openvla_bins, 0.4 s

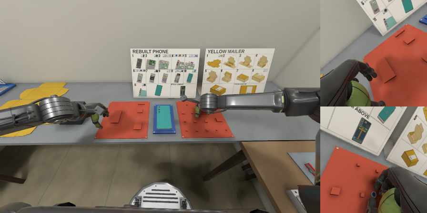R 218 40 638, 1 67 74, 36 -69 63, 9, tips 17 30 107, 18 64 108, 7 43 75, -10 40 66, -21 39 60. L -278 68 520, 1 69 73, 2 73 -69, 54, tips 15 -12 125, 23 -82 126, 7 -81 125, -10 -41 66, -22 -39 60. Base. Camera 486, 0 -69 -73

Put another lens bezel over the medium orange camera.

128 128 128 128 128 128 1 128 128 128 129 124 128 128 128 128 128 128 128 128 128 128 128 128 128 128 128 128 143 128 128 128 128 128 128 128 128 128 128 128 128 128 128 128 128 128 128
